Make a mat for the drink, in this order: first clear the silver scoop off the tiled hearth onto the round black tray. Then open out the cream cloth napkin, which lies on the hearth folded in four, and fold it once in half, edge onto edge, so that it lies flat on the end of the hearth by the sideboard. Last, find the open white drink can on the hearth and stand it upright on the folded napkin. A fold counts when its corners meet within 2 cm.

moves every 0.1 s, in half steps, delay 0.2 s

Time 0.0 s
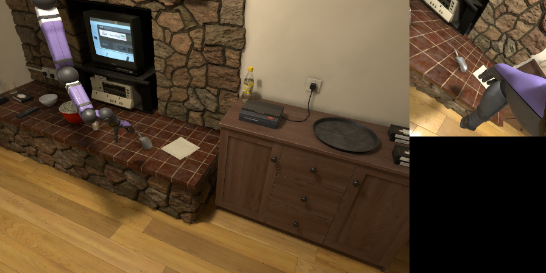C534 R388738596500600501543499591093t515490622i521603619m504605623r487605619l472601598e329648598

hold
R500504500
R500512500e500512500
R500522500e500524500
R500532500e498536501
R500542500e500540500
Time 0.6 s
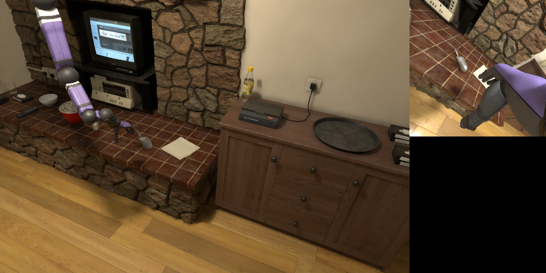C534 R389740596500600501543499591093t515490622i521603619m504605623r487605619l472601598e329648598

R500552500e502542499
R500552500e502542499
R500546500e500542500
R500542500e500542500
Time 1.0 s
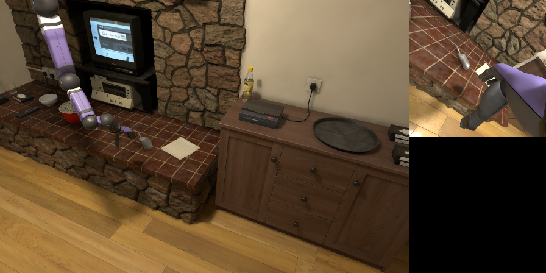C534 R388749596500600501543499591093t515490622i521603619m504605623r487605619l472601598e330656597

R500542500e500542500
R500544500e500542500
R500542500e500542500
R500538500e498542501
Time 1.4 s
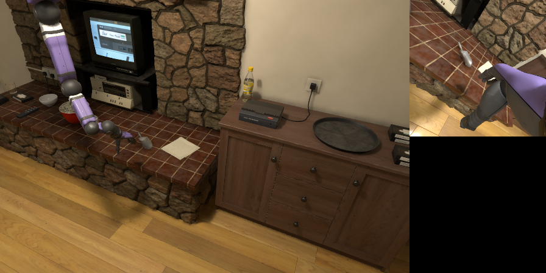C534 R388758596500600501543499590093t515490622i521603619m504605623r487605619l472601598e330665597

R500540500e500542500
R500540500e500542500
R500542500e500542500
R502542499e500542500
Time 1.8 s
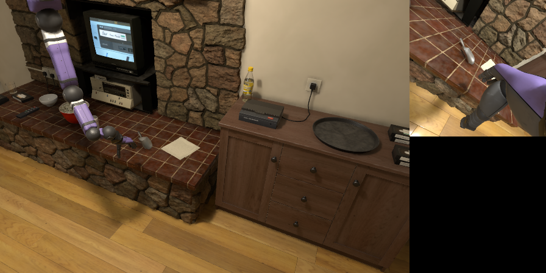C534 R388767596500600501543499591093t515490622i521603619m504605623r487605619l472601598e330674597

R500542500e500542500
R500542500e500542500
R500542500e500542500
R500542500e500542500
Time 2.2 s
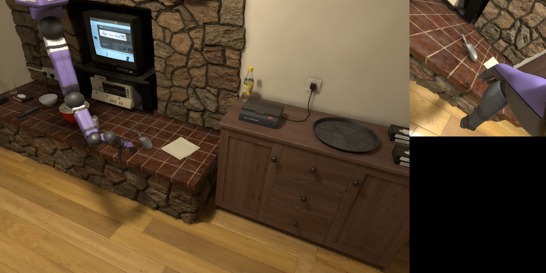C534 R389776596500600500543499591093t515490622i521603619m504605623r487605619l472601598e330682597

R500540500e500542500
R500538500e498542501
R500532500e497544502
R500520500e497534502
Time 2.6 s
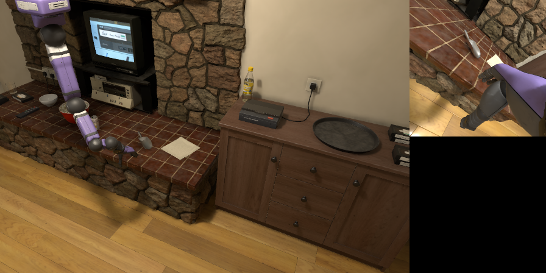C534 R388784596500600501542499591093t515490622i521603619m504605623r487605619l472601598e330691597

R500508500
R500502500
hold
hold
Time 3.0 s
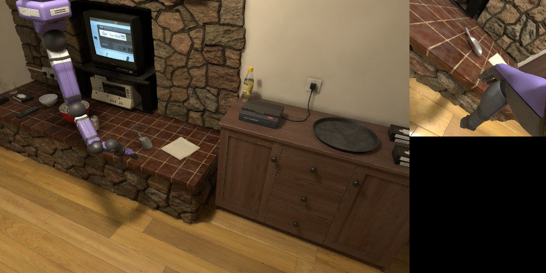C534 R388788596500600500543499591093t515490622i521603619m504605623r487605619l472601598e329698598

hold
R518506529498506504500
R538512556494510509500
R552514586492514513500
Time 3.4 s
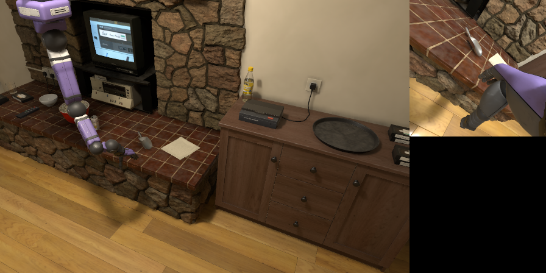C534 R389788596500600500543500590093t515490622i521603619m504605623r487605619l472601598e329698598

R553514593491518511500
R547512599491518509500
R540510607492520506500
R534504609492520503500
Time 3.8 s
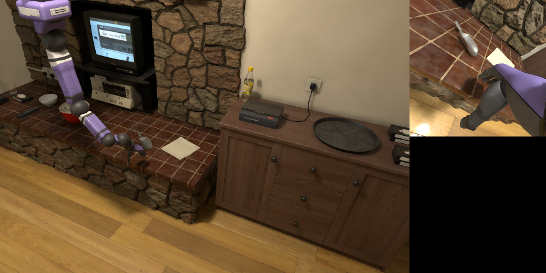C534 R398791613491599495552509585093t515490622i521603619m504605623r487605619l472601598e330699605

R524502611494520499500
R514498611495520496500
R507496611496520495500
R498490613498518494500
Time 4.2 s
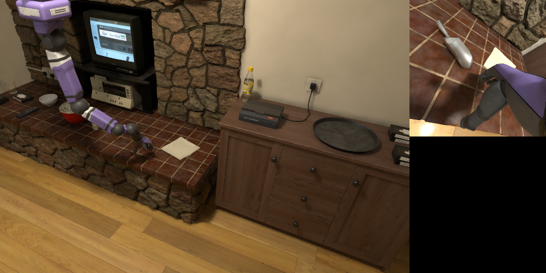C534 R405792635487599491563515576093t515490622i521603619m504605623r487605619l472601598e328699612

R491486610501518492500
R482482607505518489500
R472480604506518488500
R464476600506518488500
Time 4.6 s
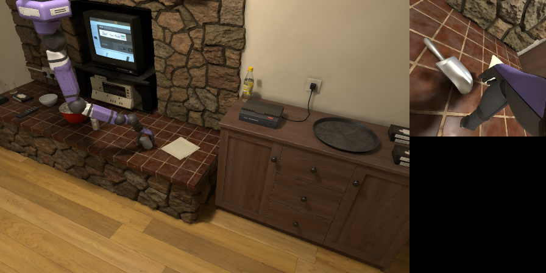C534 R404790658490599492573513567093t515490622i521603619m504605623r487605619l472601598e322700616

R461472593509516489500
R466476572510512490500
R474482549507508493500
R486492525504506495500
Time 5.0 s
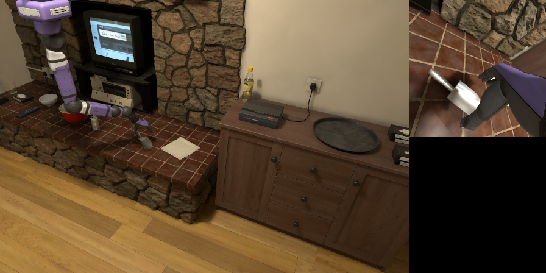C534 R397784678497600498581503558093t515490622i521603619m504605623r487605619l472602598e317700615

R497496510502502499500
hold
R502500499
R498506501
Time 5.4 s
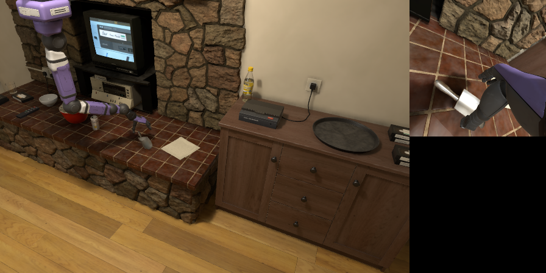C534 R395783682500600500583500555093t515490622i521603619m504605623r487605619l472602598e315700614

R498530501
R500554503
R501562504
R501554504
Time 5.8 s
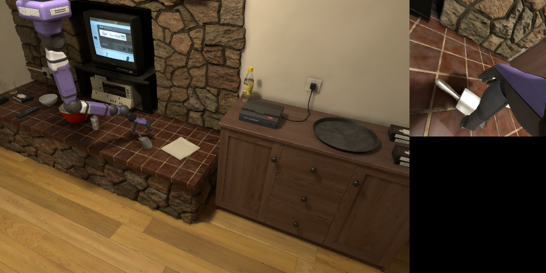C534 R395787683500600500583500555093t515490622i521603619m504605623r487605619l472602598e316700615

R501546502
R500540500
R500536500
R500532500
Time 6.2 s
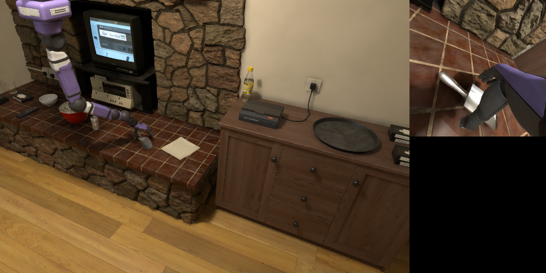C534 R395798683500600500583500555093t515490622i521603619m504605623r487605619l472602598e321700620

R500520500
hold
hold
hold
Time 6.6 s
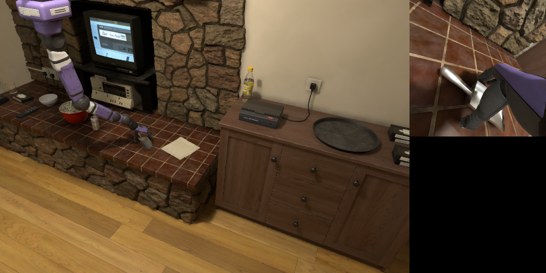C534 R395803683500600500583500555093t515490622i521603619m504605623r487605619l472602598e325699623

Rt500504500i500496501m500496500r500496500l500497502
Rt500505500m500495500r500495500
Rm500495500l500497502
Rt500505500m500495500r500496500l500497502
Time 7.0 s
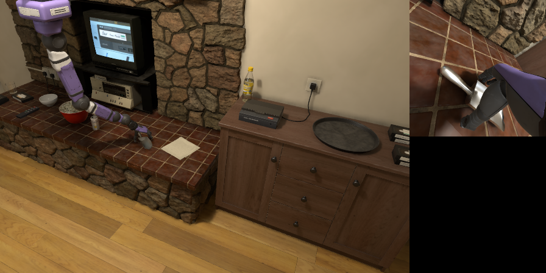C534 R395803683500600500583500555093t515492622i521601620m504603623r488603620l472600599e325699623

Rt500505500m500495500r500496500l500496502
Ri500498501m500495500r500495500
Rt500505500i500491503m500495500r500496500l500496502
Rt500505500i500500501m500495500r500496500l501496502
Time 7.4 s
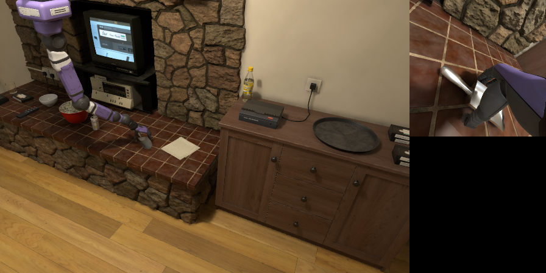C534 R395803683500600500583500555085t515498622i521599620m504597623r488598620l472596601e325699623

Ri500497501m500495500r500496500
Rt500504500i500496501m500495500r500496500l500496502
Rt500503500i500495501m500495500r500496500l500496501
Rt500503500i500495501m500495500r500496500l500496501
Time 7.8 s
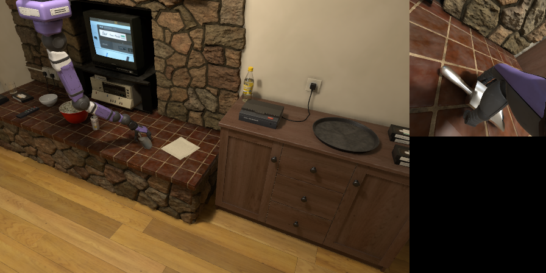C534 R395803683500600500583500555076t515503622i521596621m504591623r488593620l472592603e325699623

Rt500503500i500495501m500495500r500496500l500497501
Rt500503500i500495501m500495500r500496500l500501500
Rt500498500i500495500m499500500r500496500
Rt500505500i500499500m500499500r500495500l500497501
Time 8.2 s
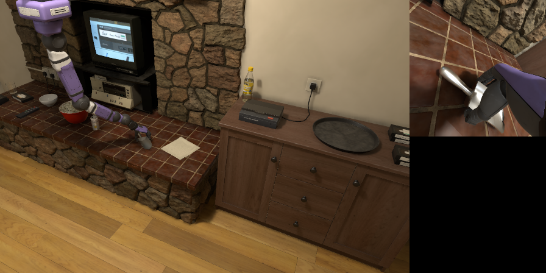C534 R395803683500600500583500555067t515506622i521589623m504586623r488588620l472587605e325699623

Rt500515499i500496500m500498499
Rt501525497i500492501m500494499r500498500
Ri500490501m500494499
Rt500524496i499486500m500491499r500497500l500497501
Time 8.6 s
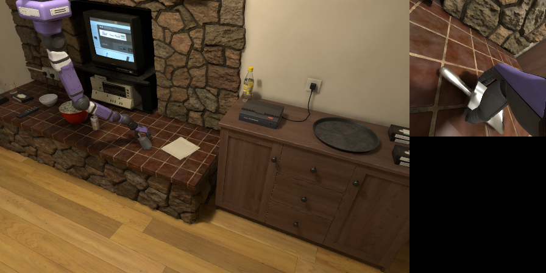C534 R395803683500600500583500555065t516507622i521587623m504585623r488586620l472585606e325699623

hold
hold
hold
R500480500
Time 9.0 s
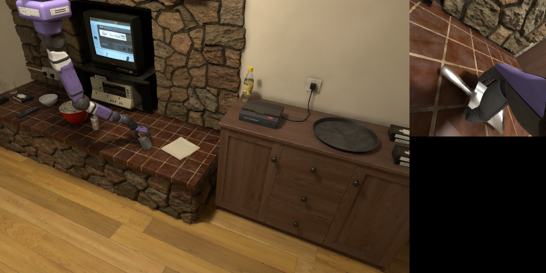C534 R395803683500600500583500555063t516508622i521587623m504585623r487587619l472582606e325699623

R500458500
R499434498
R502416499
R512402499t498523496r501496500
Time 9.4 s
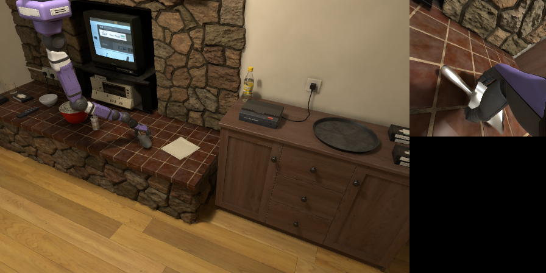C534 R395797683500600500583500555062t516509622i520587623m504585623r487587619l472582606e323700621

R528402497503500500500
R556412496507502500500
R580424491512504499500
R594434483512504499500
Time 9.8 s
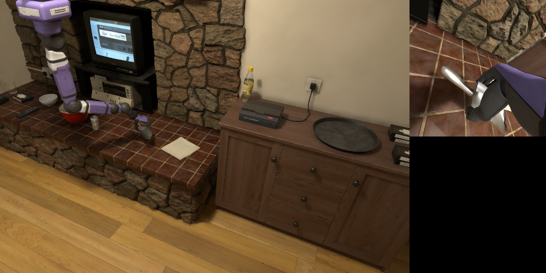C534 R398778683500600501583499555059t515510622i520586623m504584623r488586619l472582606e316700615

R597440474509504499500
R596442462508504497500
R592440453506504495500
R586442442504502495500
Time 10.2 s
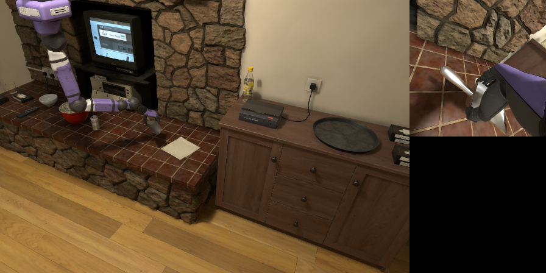C534 R417764679501600509585495552060t514510622i520586623m504584623r488586619l472582606e323700618

R581444434502502496500
R578446426501504494500
R570446419500504493500
R562448415498504494500
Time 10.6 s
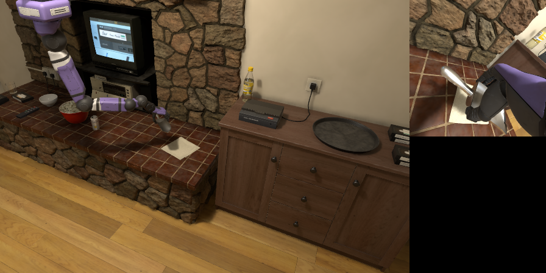C534 R435753667504599512586490551060t514510622i520586623m504584623r488586619l472582606e333698618

R556450410496504495500
R551452404496504495500t501521496i501488500r500496500
R544452401494502495500
R546448407494504495500
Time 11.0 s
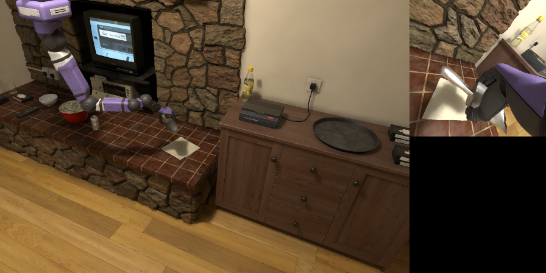C534 R448742649509599510587487548060t514510622i520586623m504584623r488586619l472582606e341696615

R552440418498504494500
R559430432503506493500
R563420440503506493500
R561414448504506492500
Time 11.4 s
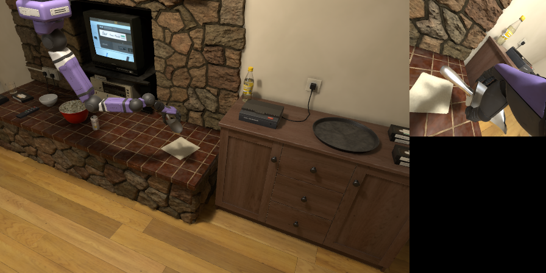C534 R458731631514599508587484546059t515510622i521585623m504584623r488586619l472582606e350693609

R560410446503506490500
R552412442503506493500
R545414443503506493500
R536428451503506493500
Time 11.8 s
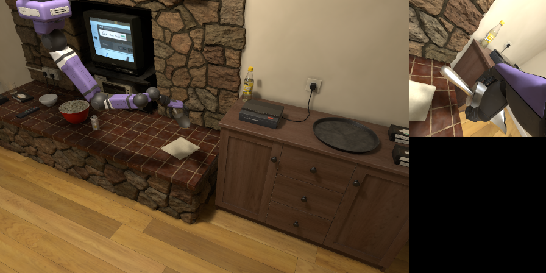C534 R471713619520598510588478542059t515510622i521585623m504584623r488586619l472582606e363686602

R524448465
R513474483
R505490494
hold
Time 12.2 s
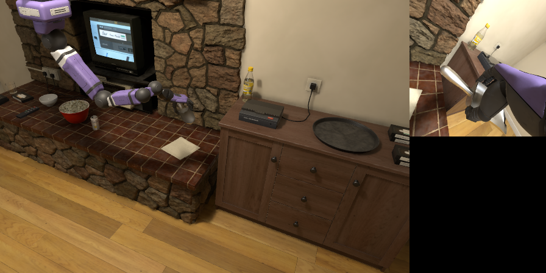C534 R478700610523597510589474539059t515510622i521585623m504584623r488586619l472582606e371679596

R498500501
hold
B500497500
B500493500
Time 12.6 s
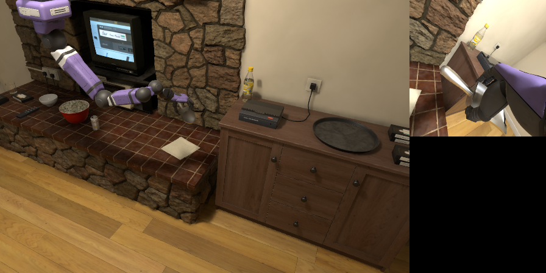C534 R478699610523597510589475539059t515510622i521585623m504584623r488586619l472582606e372678595

B500487500
B500482500
B500476500
B501471500
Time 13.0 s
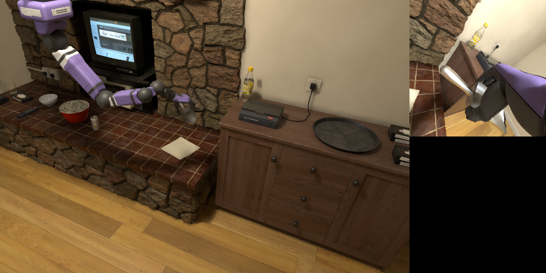C534 R481699608523597510589475539059t515510622i521585623m504584623r488586619l472582606e375678594

B501466500
B500462500
B500457500
B501452500
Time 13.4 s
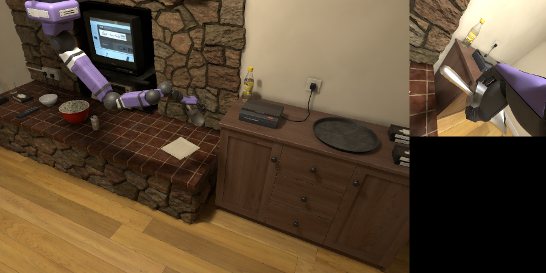C534 R493699603523597510589474539059t515510622i521585623m504584623r488586619l472582606e385678589

B501448500
B501444500
B501441499
B500437499
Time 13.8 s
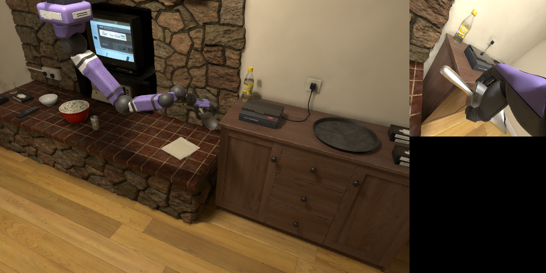C534 R511699595523597510589474539059t515510622i521585623m504584623r488586619l472582606e403678581

B500434500
B501431500
B502429500
B501427500
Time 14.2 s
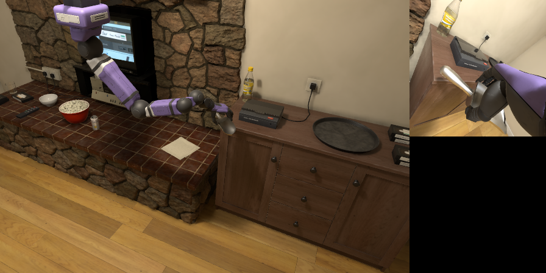C534 R535699583523597510589475539059t515510622i521585623m504584623r488586619l472582606e426678570

B501425500
B501423500
B501422500
B501422500
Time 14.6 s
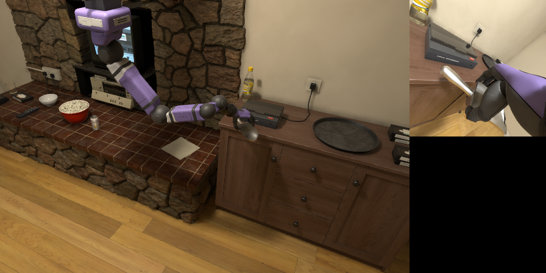C534 R563699570523597510589475539059t515510622i521585623m504584623r488586619l472582606e453678558

B501422499
B501422499
B501422500
B501423500
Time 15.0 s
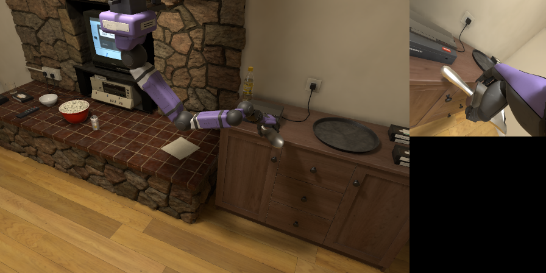C534 R593699557523597510589475539059t515510622i521585623m504584623r488586619l472582606e483678544

B501425500
B501427500
B501428500
B501430500
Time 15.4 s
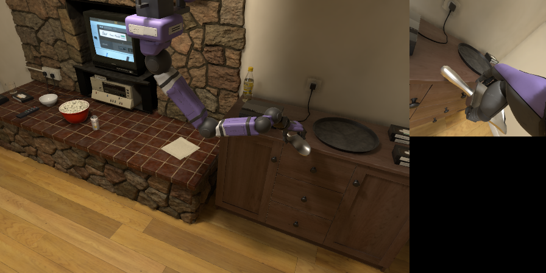C534 R622699543523597510589474539059t515510622i521585623m504584623r488586619l472582606e512678530

B501433500
B501436500
B501440499
B501443499
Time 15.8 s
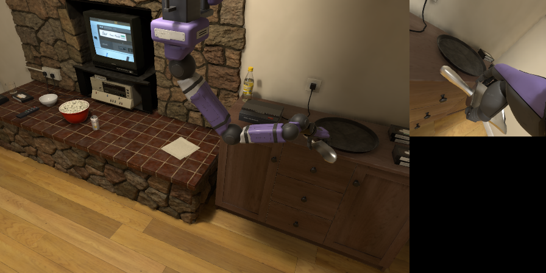C534 R648699531523597510589474539059t515510622i521585623m504584623r488586619l472582606e539678518

B501447500
B501451500
B501456500
B501460500
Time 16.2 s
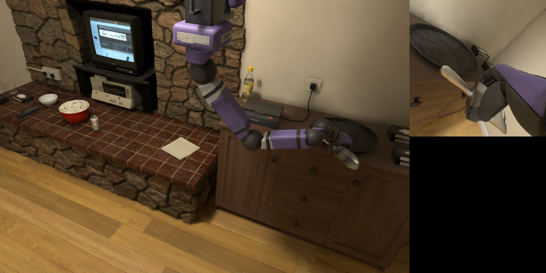C534 R669699521523597510589475538059t515510622i521585623m504584623r488586619l472582606e560678508

B500465500
B500470500
B501475500
B501480500
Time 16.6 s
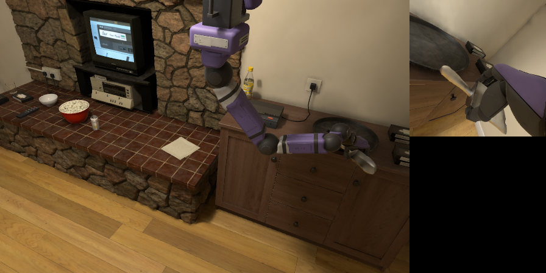C534 R684699514523597510589474538059t515510622i521585623m504584623r488586619l472582606e576678501

B500485500
B500491500
hold
hold
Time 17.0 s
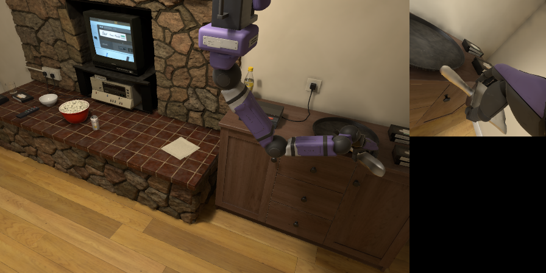C534 R691699511523597510589475538059t515510622i521585623m504584623r488586619l472582606e584678497

hold
hold
hold
R519494526499502498500
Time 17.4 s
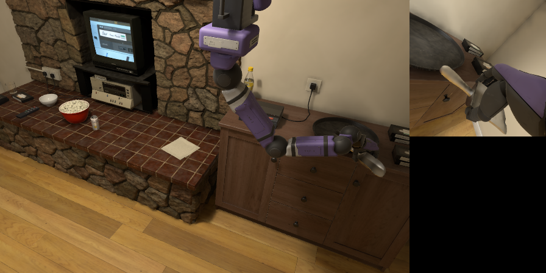C534 R691699511523597510589475538059t515510622i521585623m504584623r488586619l472582606e585678497

R536486553500502497500
R549480581500504497500
R550480585500504497500
R545482593500504497500
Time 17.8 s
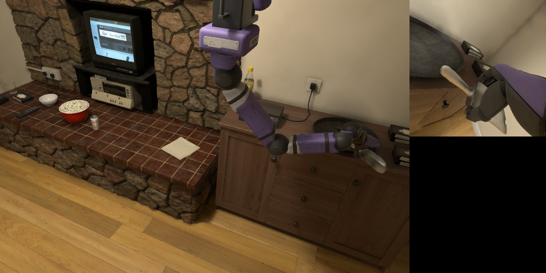C534 R696698518524596510589474537059t515510622i521585623m504584623r488586619l472582606e586678500

R541484597499506498500t501521497i499489501m501493500r499496500
R531486601
R524488604498504501500
R515490605500506503500
